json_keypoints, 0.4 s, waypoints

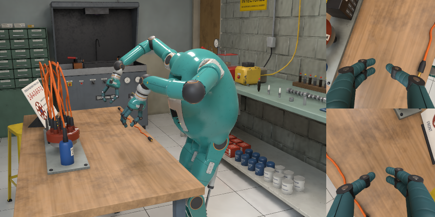R 413 -437 108, 39 18 -90, 85 -45 28, 23, tips 0 -21 146, 12 19 146, -12 19 146. L 427 142 115, 33 -28 -90, -93 -28 -25, 23, tips 0 20 145, 12 -19 147, -12 -19 147. Base. Camera 816 1705 595, -33 -91 -25, -94 35 -1
{"right": {"points": [365.4, -459.1, 216.6, 394.6, -427.7, 102.5, 430.9, -447.0, 114.5], "thumb": [0.0, -20.6, 145.6], "index": [11.5, 19.3, 146.3], "middle": [-11.5, 19.3, 146.4]}, "left": {"points": [387.0, 175.0, 222.8, 407.1, 135.5, 109.2, 446.5, 147.6, 120.0], "thumb": [0.0, 20.3, 145.3], "index": [11.5, -19.5, 146.9], "middle": [-11.5, -19.3, 146.7]}, "base": [0.0, 0.0, 0.000]}

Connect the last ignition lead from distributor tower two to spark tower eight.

{"right": {"points": [317.2, -538.5, 195.8, 311.7, -539.1, 74.0, 353.6, -547.1, 79.8], "thumb": [0.0, -20.4, 145.7], "index": [11.5, 19.4, 146.3], "middle": [-11.5, 18.6, 146.2]}, "left": {"points": [325.4, 124.0, 195.5, 319.1, 123.6, 73.8, 361.2, 125.9, 79.0], "thumb": [0.0, 20.0, 145.4], "index": [11.5, -19.4, 146.9], "middle": [-11.5, -18.8, 146.9]}, "base": [0.0, 0.1, 0.000]}
